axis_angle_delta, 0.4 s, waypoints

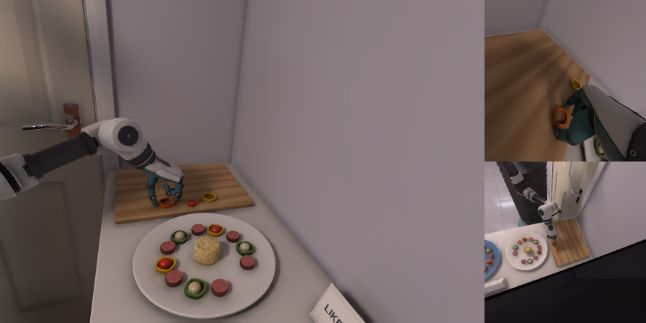R 552 -249 32, 0 0 -100, 92 -39 -1, 28, tips 15 17 125, 15 76 125, 6 43 74, -10 40 66, -22 39 60. Base. Camera 157 -765 432, 75 53 -39, 61 -79 11

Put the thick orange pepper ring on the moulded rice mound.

position: 0.0 0.0 -0.2; rotation: -0.46 -0.89 -0.06 0.1; gripper: 0.9; thumb: 0.0 0.7 -0.1; index: 0.0 -0.8 -0.1; middle: 0.0 0.0 -0.3; ring: 0.0 0.0 -0.3; little: 0.1 0.0 -0.2
base: 0.0 0.0 0.0
